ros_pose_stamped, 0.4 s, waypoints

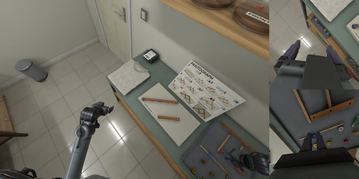R 243 -577 102, 1 0 -100, -77 -64 0, 19. L 369 260 163, 47 2 -88, 1 -100 -2, 94. Base. Camera 220 14 864, 42 10 -90, 23 -97 0
right_pose: {position: {x: 0.2435, y: -0.5766, z: 0.1020}, orientation: {x: -0.906, y: 0.422, z: -0.004, w: 0.000}}
right_gripper: {position: 0.0192}
left_pose: {position: {x: 0.3687, y: 0.2603, z: 0.1632}, orientation: {x: -0.970, y: -0.001, z: -0.242, w: 0.010}}
left_gripper: {position: 0.0940}
base: {forward: 0.0000, left: 0.0000, turn_left: 0.000}

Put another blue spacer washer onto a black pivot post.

right_pose: {position: {x: 0.3636, y: -0.4637, z: 0.1026}, orientation: {x: -0.855, y: 0.518, z: 0.001, w: 0.001}}
right_gripper: {position: 0.0171}
left_pose: {position: {x: 0.3687, y: 0.2604, z: 0.1633}, orientation: {x: -0.970, y: -0.001, z: -0.242, w: 0.010}}
base: {forward: -0.0001, left: -0.0001, turn_left: 0.000}
